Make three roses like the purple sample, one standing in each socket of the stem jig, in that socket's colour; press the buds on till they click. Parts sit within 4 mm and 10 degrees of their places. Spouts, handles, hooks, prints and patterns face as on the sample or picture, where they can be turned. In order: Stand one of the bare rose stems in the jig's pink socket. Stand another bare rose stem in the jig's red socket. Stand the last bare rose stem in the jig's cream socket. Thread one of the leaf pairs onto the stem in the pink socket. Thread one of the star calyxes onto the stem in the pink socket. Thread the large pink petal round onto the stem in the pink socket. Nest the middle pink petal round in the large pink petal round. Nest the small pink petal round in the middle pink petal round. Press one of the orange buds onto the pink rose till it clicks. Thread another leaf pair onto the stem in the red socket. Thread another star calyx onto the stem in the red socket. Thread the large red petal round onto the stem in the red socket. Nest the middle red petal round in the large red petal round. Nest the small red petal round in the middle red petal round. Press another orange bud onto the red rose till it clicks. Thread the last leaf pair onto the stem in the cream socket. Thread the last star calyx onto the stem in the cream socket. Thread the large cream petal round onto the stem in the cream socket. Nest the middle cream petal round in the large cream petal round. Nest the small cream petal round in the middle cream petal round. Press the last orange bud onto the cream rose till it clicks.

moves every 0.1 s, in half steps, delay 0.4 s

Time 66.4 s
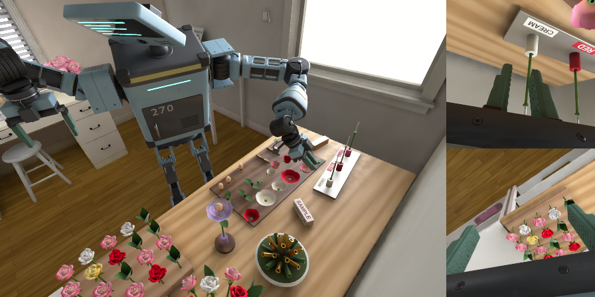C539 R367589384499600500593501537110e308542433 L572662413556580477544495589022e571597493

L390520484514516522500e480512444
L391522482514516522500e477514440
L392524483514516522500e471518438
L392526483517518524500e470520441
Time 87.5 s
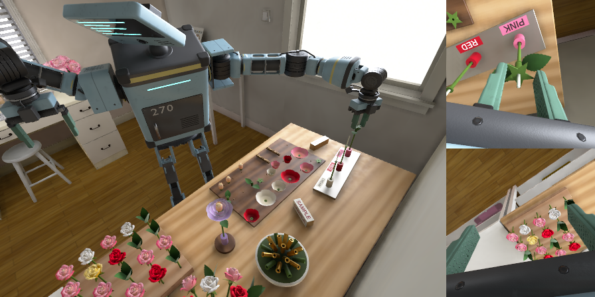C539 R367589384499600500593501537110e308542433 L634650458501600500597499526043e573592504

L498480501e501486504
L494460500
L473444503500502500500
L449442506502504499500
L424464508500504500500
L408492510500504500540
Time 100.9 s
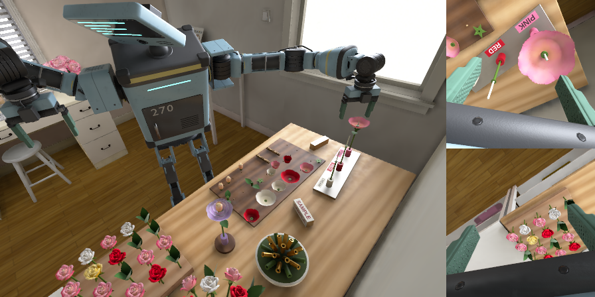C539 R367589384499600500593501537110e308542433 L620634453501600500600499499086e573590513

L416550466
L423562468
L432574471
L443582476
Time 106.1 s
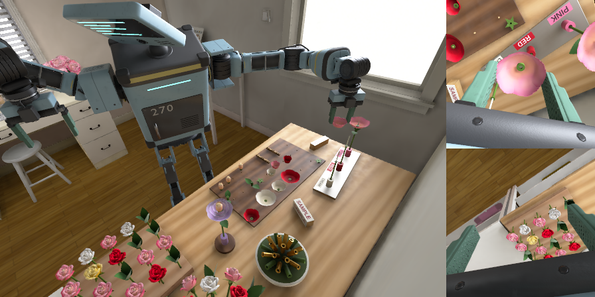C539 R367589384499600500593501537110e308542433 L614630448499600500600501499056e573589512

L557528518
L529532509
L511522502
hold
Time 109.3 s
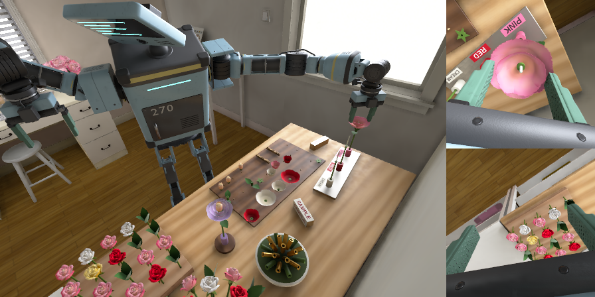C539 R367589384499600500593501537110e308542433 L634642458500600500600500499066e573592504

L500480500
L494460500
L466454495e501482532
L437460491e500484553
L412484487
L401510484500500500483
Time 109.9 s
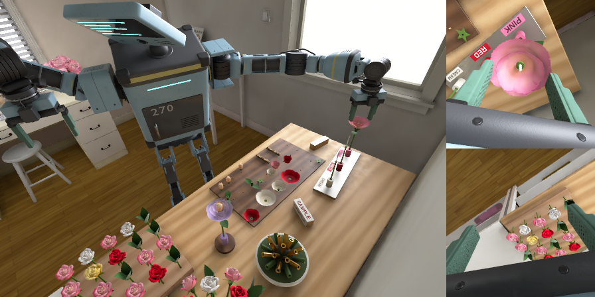C539 R367589384499600500593501537110e308542433 L633637458500600500600500499066e573590505

L397530486
L399538485
L401542484
L401546484
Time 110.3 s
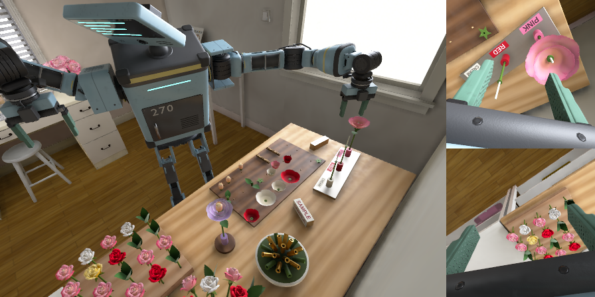C539 R367589384499600500593501537110e308542433 L614635455501600500600499499054e572589517

L404550486
L408552486
L408554486
L410554486
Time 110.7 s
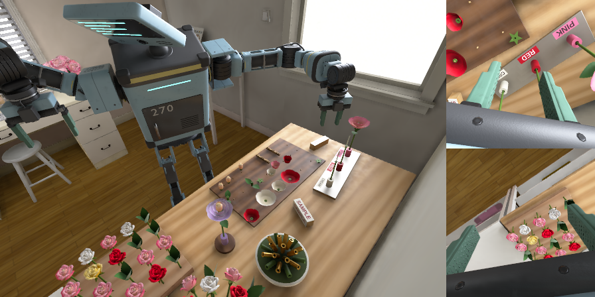C539 R367589384499600500593501537110e308542433 L595642452501600500600499499049e571590525

L411556487
L411560487
L412562487
L417562487e504518464
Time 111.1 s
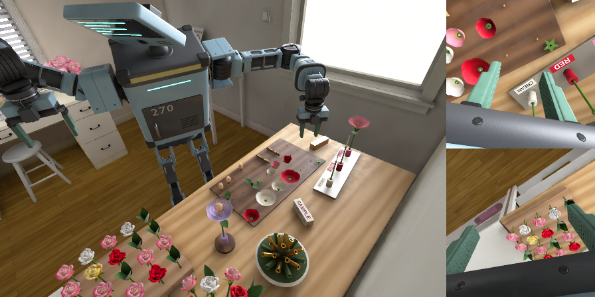C539 R367589384499600500593501537110e308542433 L573655448501600500600499499049e571591525

L423564487
L434562488
L456558495
L480542497
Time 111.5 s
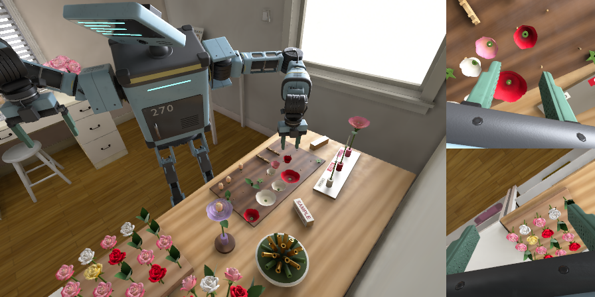C539 R367589384499600500593501537110e308542433 L556668446501600500600499499049e572595519

L494522500
L498508501
hold
hold
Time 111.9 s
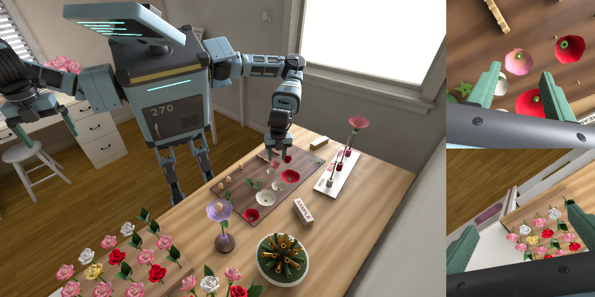C539 R367589384499600500593501537110e308542433 L546680444501600500600499499049e572601512

L503510501
L503522501
L503528501
L502524499
L500512500
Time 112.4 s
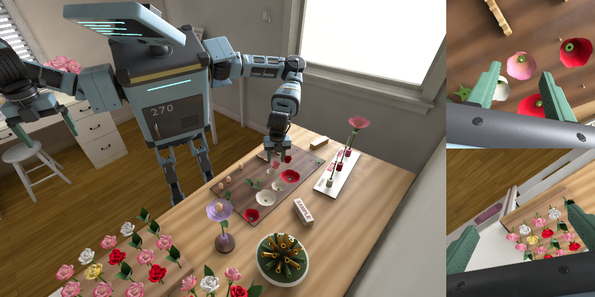C539 R367589384499600500593501537110e308542433 L546681444501600499600499499049e572601512

hold
L500500500
L500500500500500500497
hold
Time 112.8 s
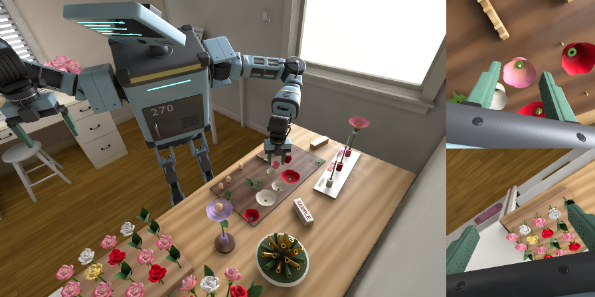C539 R367589384499600500593501537110e308542433 L546686444501600500600499499049e571603511

L500500500500500500497
hold
L500500500500500500497
hold
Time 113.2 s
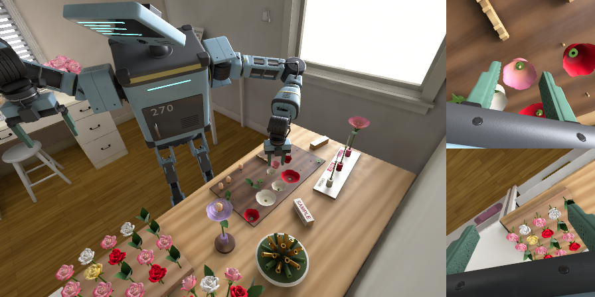C539 R367589384499600500593501537110e308542433 L546686444501600500600499499046e571603511

L500500500500500500497
hold
L500500500500500500497
hold
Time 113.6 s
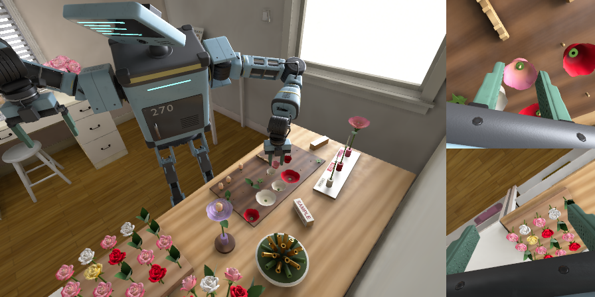C539 R367589384499600500593501537110e308542433 L546686444501600499600499499040e571603511

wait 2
L500480500
L506458500
L527438503
L549428506
L565424509
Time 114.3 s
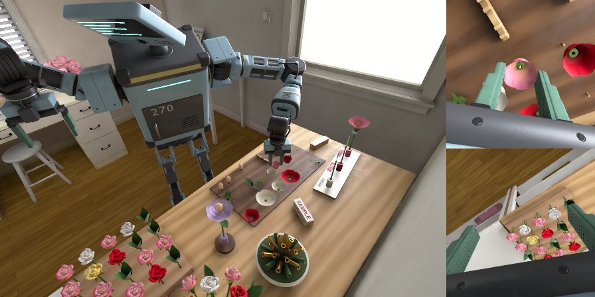C539 R367589384499600501593501537110e308542433 L546684444501600500600499499038e571602512

L576428511
L584432510
L587432511
L587436511
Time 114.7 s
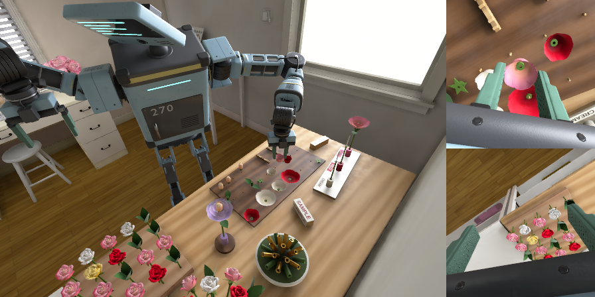C539 R367589384499600500593501537110e308542433 L553671445501600499600499499038e572596518

L589438511502500499500
L591440512
L591442512
L593446511
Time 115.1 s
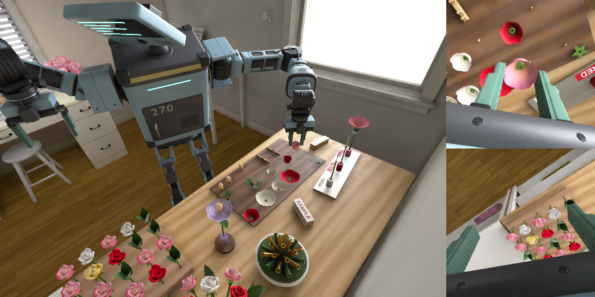C539 R367589384499600500593501537110e308542433 L574655448501600499600499499038e571591525

L593448511
L596450512
L598452512e507488466
L600456511e505486456
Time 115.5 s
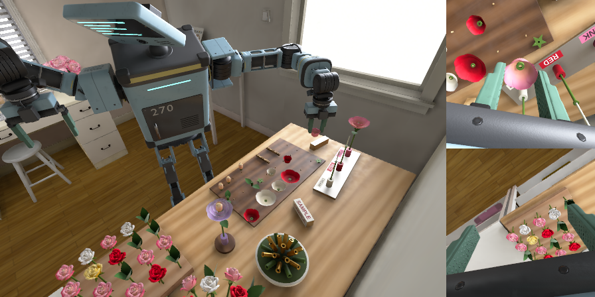C539 R367589384499600500593501537110e308542433 L591643451500600500600500499038e571590524

L602460512e505492443
L594480513
L584500510
L564516507
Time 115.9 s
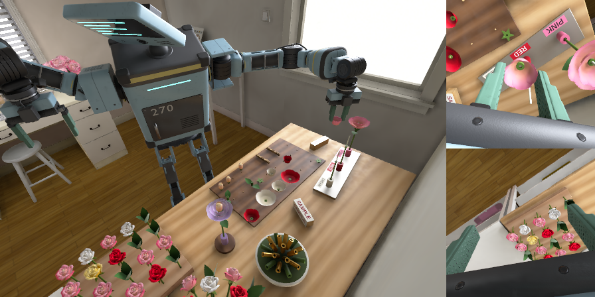C539 R367589384499600501593501537110e308542433 L612633453500600500600500499038e572588516

L535530502
L513530502
hold
hold
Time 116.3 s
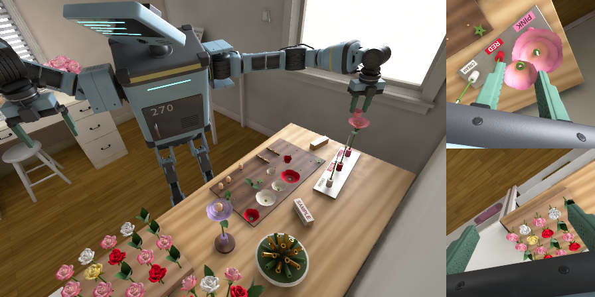C539 R367589384499600500593501537110e308542433 L631629456499600500600501499038e573587502

hold
L502502499
L501504502
L499506503
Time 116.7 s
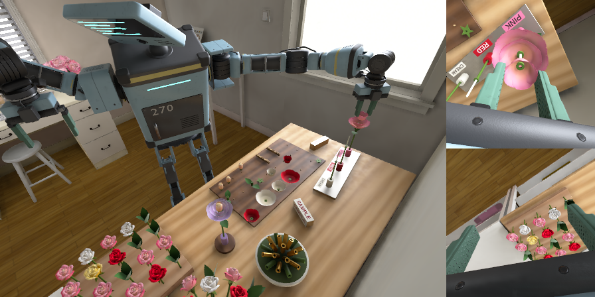C539 R367589385499600500593501537110e308542433 L634633457500600500600500499038e573588501

L499508504
L499508504
L499510503
L500510500
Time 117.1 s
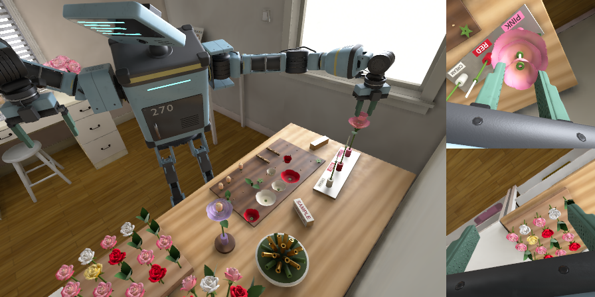C539 R367589384499600500593501537110e308542433 L634634457500600500600500499038e573589502

L500510500
L500510500
L500510500
L500510500
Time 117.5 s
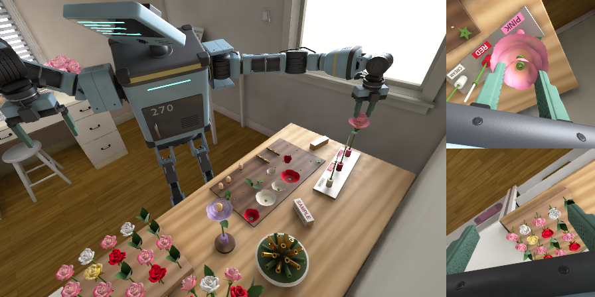C539 R367589384499600500593501537110e308542433 L634636458501600500600499499038e573590503

L501510502
L499510503
L498508501
hold
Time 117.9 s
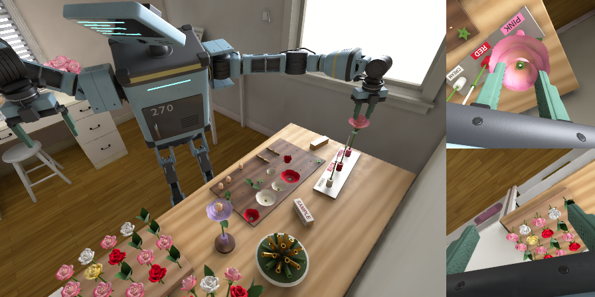C539 R367589384499600500593501537110e308542433 L634638458501600500600499499038e573590503

hold
L500500500500500500508
hold
hold
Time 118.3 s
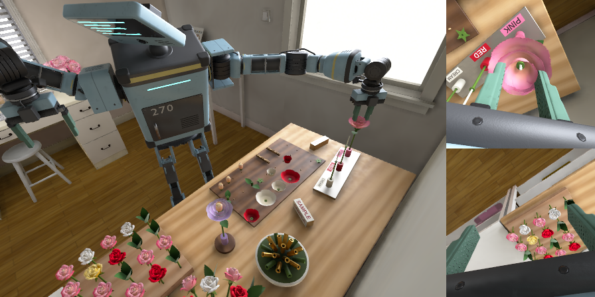C539 R367589384499600500593501537110e308542433 L634640458501600500600499499038e573591504

hold
hold
hold
hold
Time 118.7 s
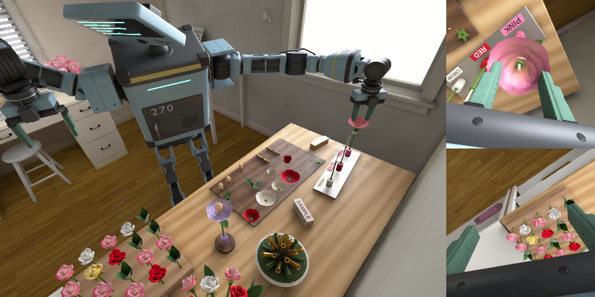C539 R367589384499600500593501537110e308542433 L634640458501600500600499499046e573591504

hold
hold
hold
hold
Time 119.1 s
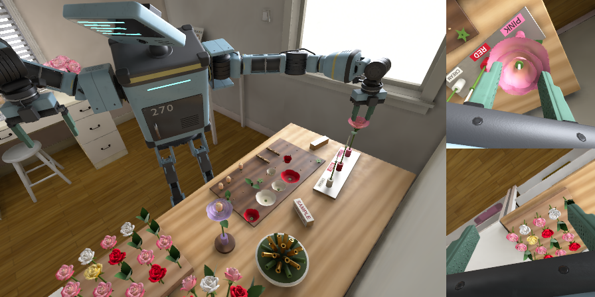C539 R367589384499600500593501537110e308542433 L634640458501600500600499499046e573591504

hold
hold
L498480501
L491464499
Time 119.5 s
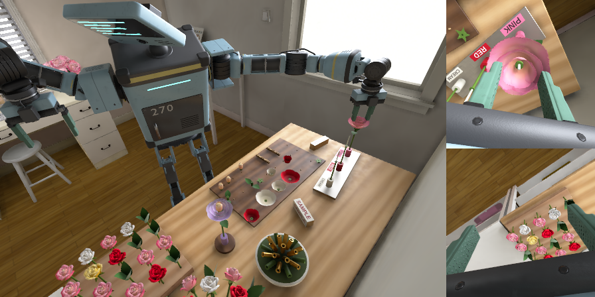C539 R367589384499600500593501537110e308542433 L634640458501600500600499499046e573591504

L462466495
L430480493
L411494494
L400506493501500502485
L395516491
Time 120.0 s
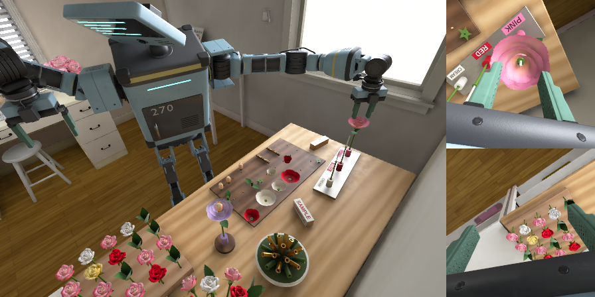C539 R367589384499600500593501537110e308542433 L632635457501600500600499499046e573590507

L396522488
L396526488
L397528490
L397528490
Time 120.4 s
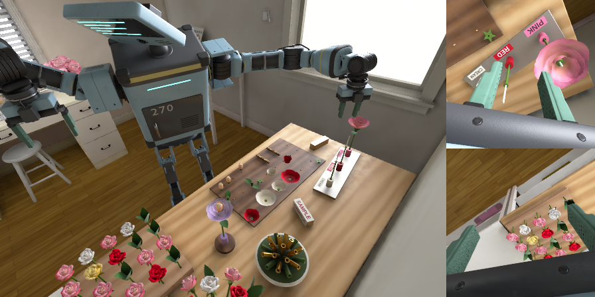C539 R367589385499600500593501537110e308542433 L613634456501600501600499499036e572589521

L399530490
L399532491
L399534491
L401534491
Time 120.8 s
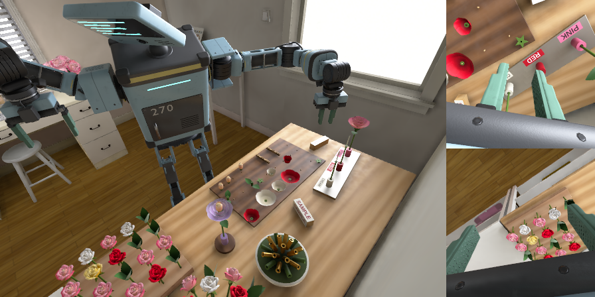C539 R367589384499600501593501537110e308542433 L591640453501600501600499499031e570589527

L401534491
L403534490
L400536489e508510463
L403536490498500501500
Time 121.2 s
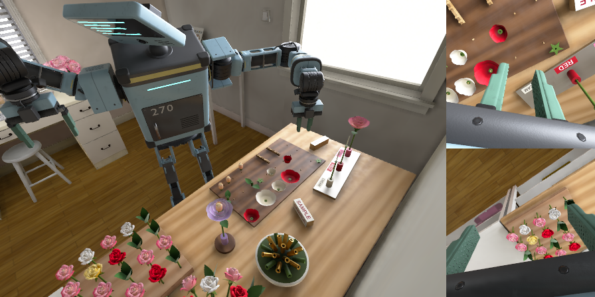C539 R367589384499600500593501537110e308542433 L566648451501600501600499499031e570590527

L405536489
L404540492
L404542492
L406542491
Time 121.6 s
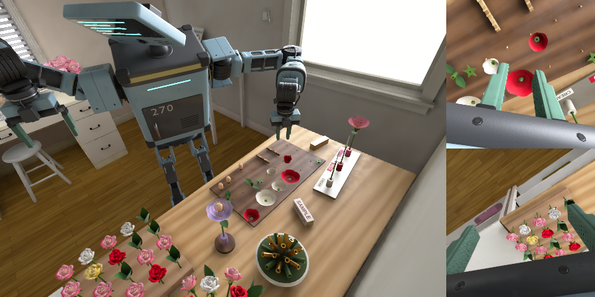C539 R367589384499600501593501537110e308542433 L547655449501600500600499499031e572593520

L406544491
L412546491
L421548492
L443546495
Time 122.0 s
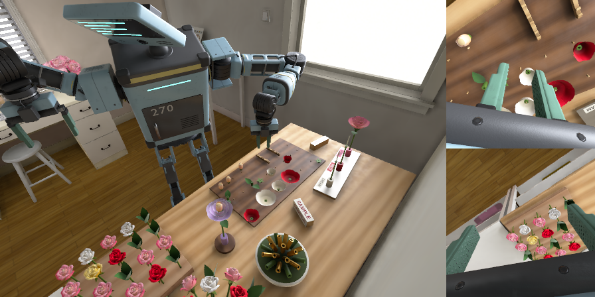C539 R367589384499600500593501537110e308542433 L526663447501600500600499499031e572600505

L469542496e488524472
L489526500
hold
hold
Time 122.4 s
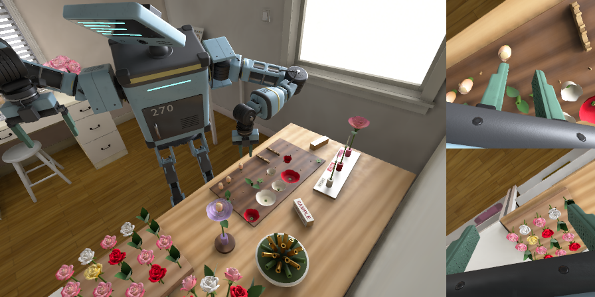C539 R367589384499600500593501537110e308542433 L507675445501600500600499499031e568611490

L502500499
hold
L500506500
L500514500
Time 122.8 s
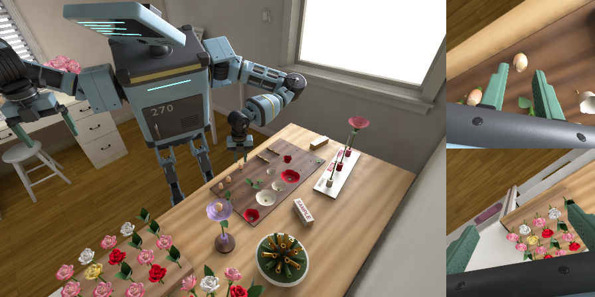C539 R367589384499600500593501537110e308542433 L506678445501600499600499499031e567612489

L500522500
L500526500
L499522503
L500518500
L499510498
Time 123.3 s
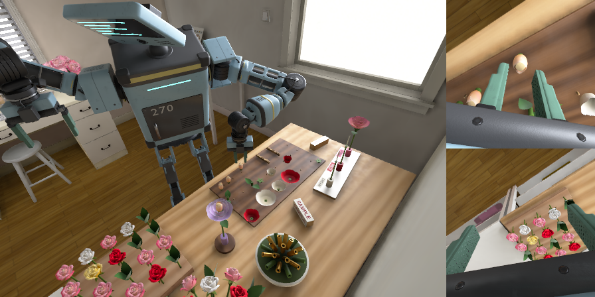C539 R367589384499600500593501537110e308542433 L506681445501600499600499499031e567614489

L500504500
hold
L500500500500500500469
hold
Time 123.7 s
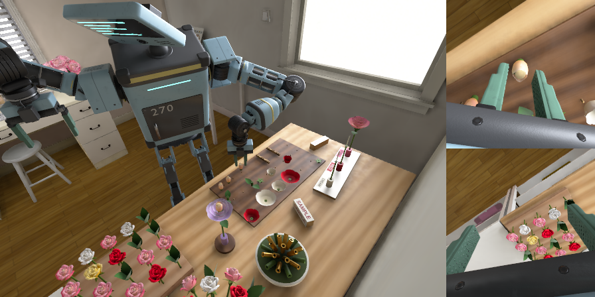C539 R367589384499600500593501537110e308542433 L506685445501600500600499499031e566615489

hold
hold
hold
hold
